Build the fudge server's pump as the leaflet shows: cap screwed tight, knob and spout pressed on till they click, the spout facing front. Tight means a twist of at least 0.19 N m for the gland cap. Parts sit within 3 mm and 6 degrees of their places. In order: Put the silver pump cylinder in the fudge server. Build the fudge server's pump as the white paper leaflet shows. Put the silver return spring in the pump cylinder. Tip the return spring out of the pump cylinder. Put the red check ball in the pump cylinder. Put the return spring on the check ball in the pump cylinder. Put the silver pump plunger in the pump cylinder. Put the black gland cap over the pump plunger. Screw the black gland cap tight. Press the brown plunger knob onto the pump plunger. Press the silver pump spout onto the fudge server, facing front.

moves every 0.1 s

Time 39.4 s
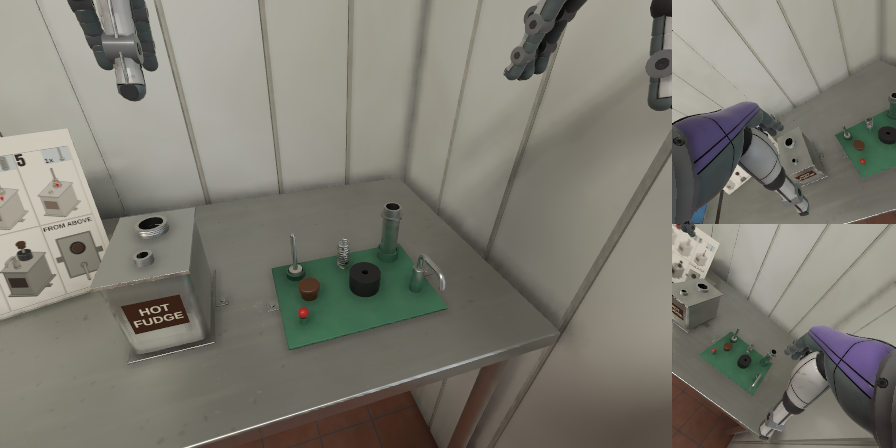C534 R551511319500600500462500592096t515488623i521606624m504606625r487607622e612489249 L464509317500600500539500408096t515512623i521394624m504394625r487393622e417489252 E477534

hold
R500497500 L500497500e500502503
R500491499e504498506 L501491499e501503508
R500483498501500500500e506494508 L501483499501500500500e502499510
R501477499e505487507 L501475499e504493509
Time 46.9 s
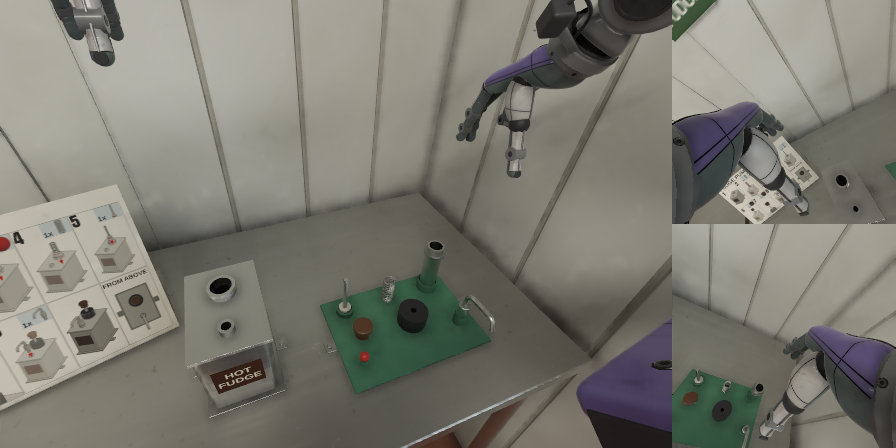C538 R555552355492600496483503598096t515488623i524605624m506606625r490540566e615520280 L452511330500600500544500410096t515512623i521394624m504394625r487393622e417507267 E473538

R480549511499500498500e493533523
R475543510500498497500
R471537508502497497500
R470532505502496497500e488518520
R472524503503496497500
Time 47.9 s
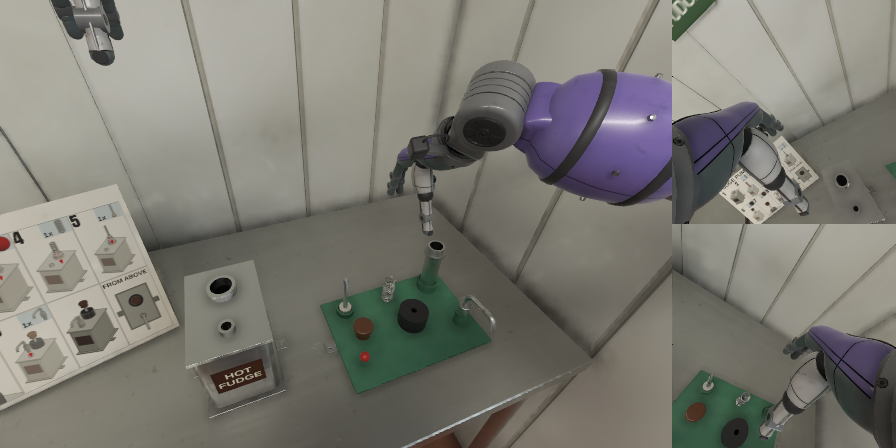C538 R533578359500600500473500596096t515488623i524605624m506606625r490540566e605539298 L452511330500600500544500410096t515512623i521394624m504394625r487393622e418507267 E473538

hold
hold
hold
R507500505t500504501i500493501m500496500 L493496494500501500500e492495492
R516502510t500509501i500488501m500491500 L485494486500502500500e483492484
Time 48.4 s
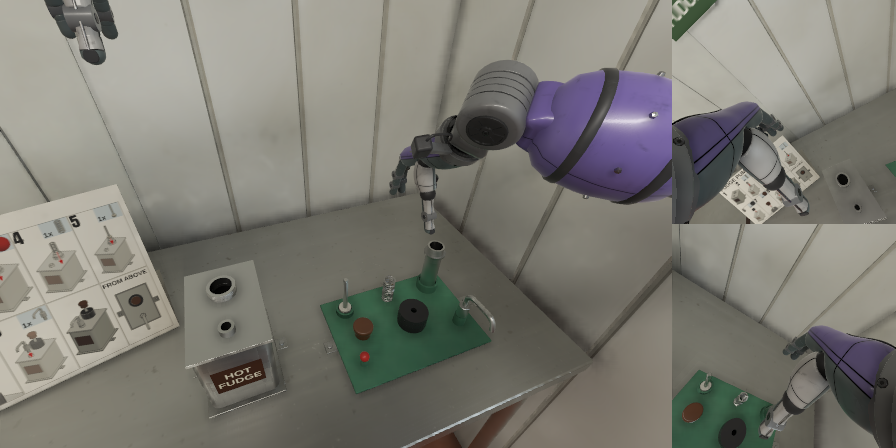C538 R535578361500600500474500596096t515490624i524601625m506604625r490540566e605538297 L450510329500600500543500410096t515512623i521394624m504394625r487393622e416507266 E473538

R524512516t500511501i500486501m500488500 L474497476500504500500e469491470
R529526520t500513500i500488500m500488500 L466505469500506500500e459494458
R531536522t500512500i500489500m500488500 L460510464500507500500e455497448
R529541520t500513500i500490500m500488500 L459515463499507500500e459501445
R526544517501500500500t500507500i500496500m500489500 L460517463499507499500e463512447
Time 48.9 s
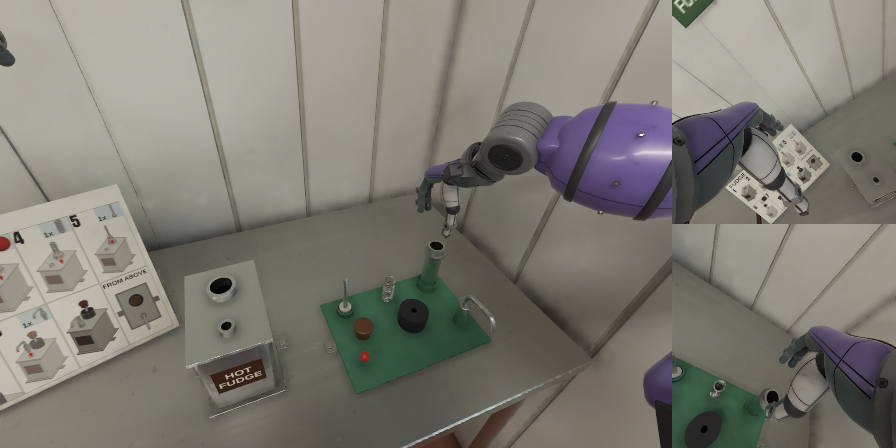C538 R550594371500600499473501596060t515509624i524582626m506585625r490540566e608537293 L431515312499600500533500405096t515512623i521394624m504394625r487393622e397504244 E473538

R520544514t500506500i500497500m500495500 L462518464500507499500e469520452
R512536509i500498500 L462519466500508500500e473524452
R506529504t501515499i499492499m500495499r500501498 L461523466499508500500
R502514501t500501500i500499500m500499500r500501500 L462523466499507500500
L463523466499507500500
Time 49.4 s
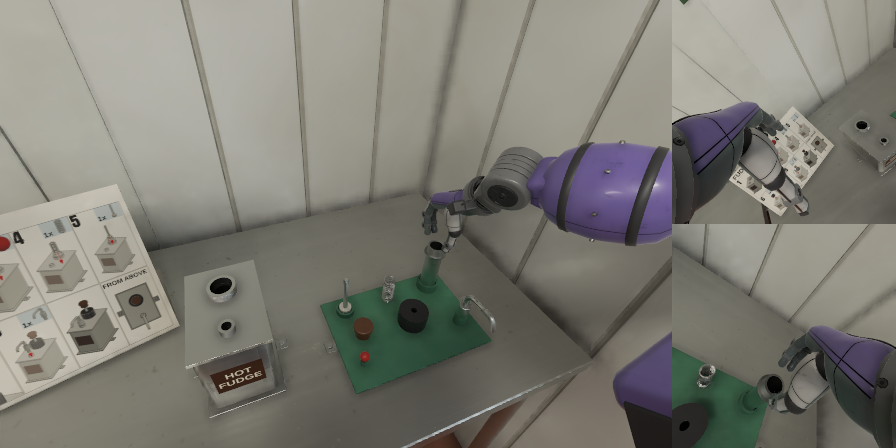C538 R555608374500600500473500596046t516518624i523578625m506579625r490541566e607541294 L411526294500600500519500402096t515512623i521394624m504394625r487393622e383517218 E473538

Rr500500501 L464526466499508500500
L465527468500508500500
L465531468500507500500
L467533470500507500500
L471536474499507500500
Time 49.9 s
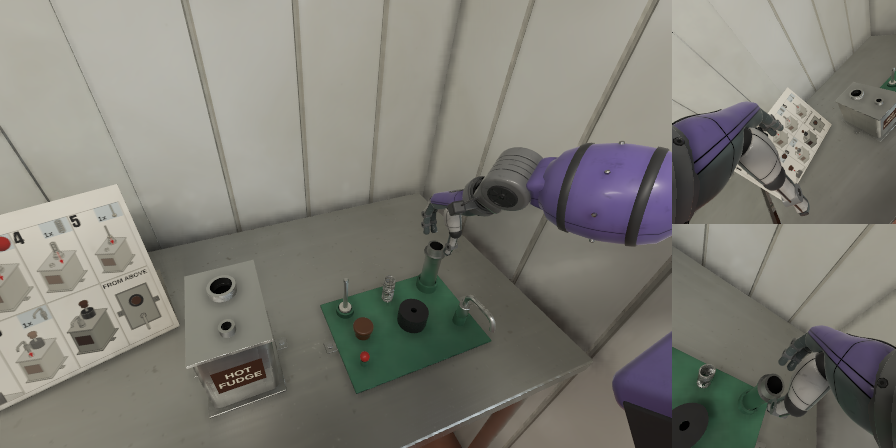C538 R555608374500600500473500596052t515513624i524580626m506581625r490541566e607541294 L393542277500600500505500400096t515512623i521394624m504394625r487393622e381528191 E473538

L476537478499506500500
L484532486500504500500
L492525493500502500500
L498514497
L499506499
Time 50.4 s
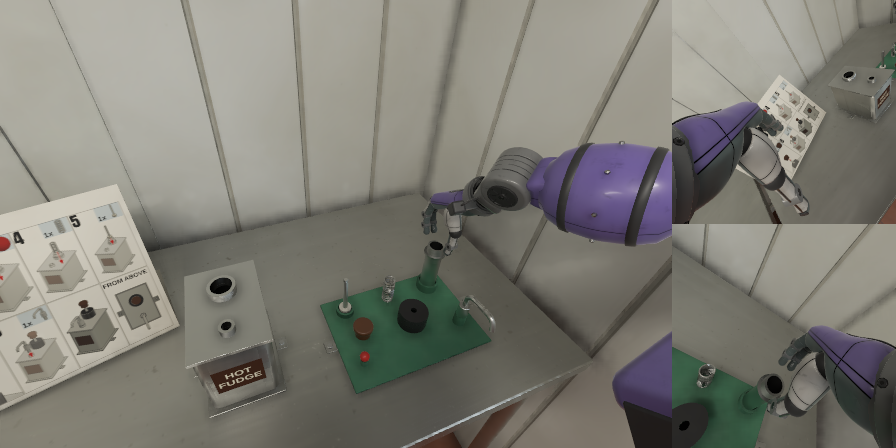C538 R555608374500600500473500596052t515513624i524580626m506581625r490541566e607541294 L387555272500600500500500400096t515512623i521394624m504394625r487393622e385530178 E473538

L500501500500500500500
L500500500
R499501499t500504500i500497500m500497500
R498505498t500506500i500495500m500495500
R498510497i500495500
R499511498t500505500i500495500m501495500
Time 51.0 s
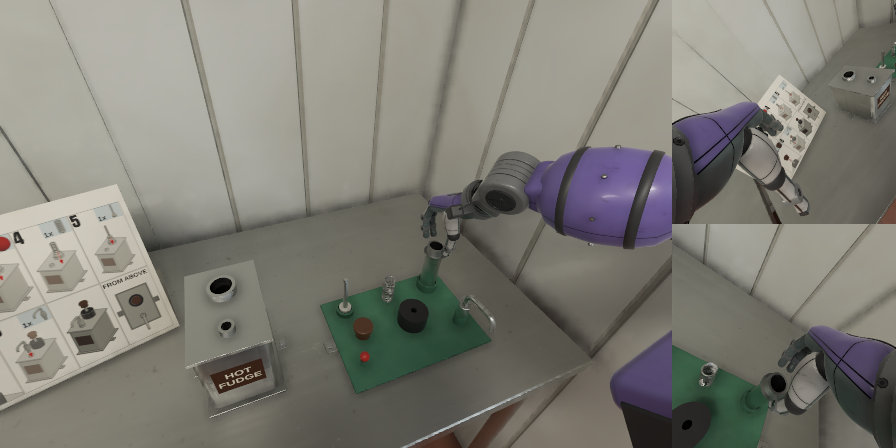C538 R554610373500600500473500596044t515518624i524576626m506576625r490541566e607541294 L387555272500600500500500400096t515512623i521394624m504394625r487393622e385530178 E473538

R499510500t500504500i500494500m501495500
Ri500494500m500495500
R500502500t500504500i500494500m500495500
Rt500504500i500494500m500495500
Rt500504500i500494500m500495500
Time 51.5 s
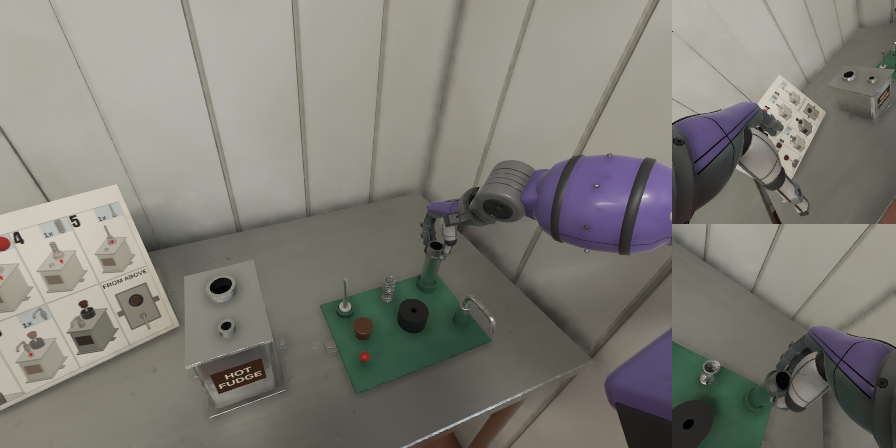C538 R554613373500600500473500596031t515523624i524568626m506569625r490541566e607542294 L387555272500600500500500400096t515512623i521394624m504394625r487393622e385530178 E473538

Rt500504500i500496500m500495500
Rt500504499i500497499m500498499
Rt501513497i499494498m500496498r500500497
Rt501521494i498491497m499492496
Rt502522494i498489497m499491497r500500497
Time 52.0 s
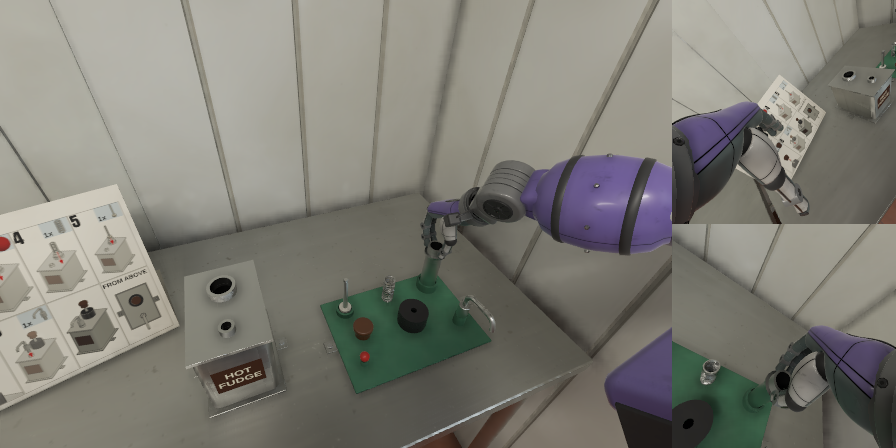C538 R554613373500600500473500596027t515525624i524566626m506567625r490541564e607542294 L387555272500600500500500400096t515512623i521394624m504394625r487393622e385530178 E473538

Rt502522494i498488497m499490497r500500497
Rt502521494r500500497
hold
Ri499488496m500490496r500500497
hold
hold
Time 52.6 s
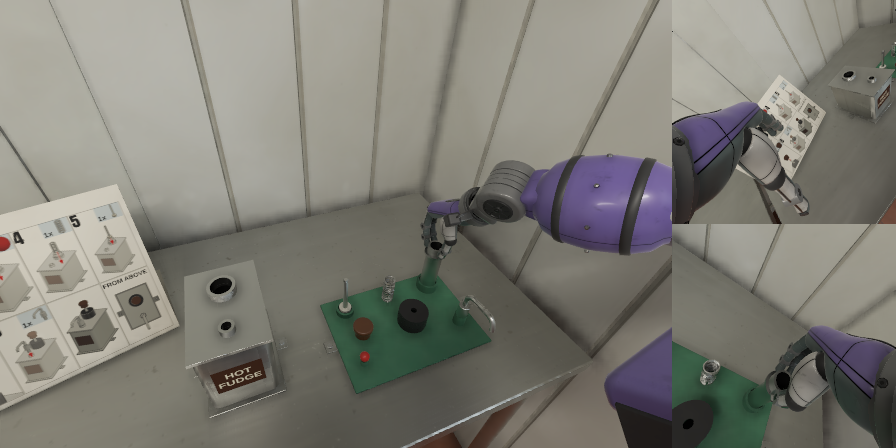C538 R554613373500600500473500596026t515525624i524565626m506567625r490541559e607542294 L387555272500600500500500400096t515512623i521394624m504394625r487393622e385530178 E473538

R500491500r500501498
R500481501
R498472504
R493468507500499500500r500501498
R480465510500497500500
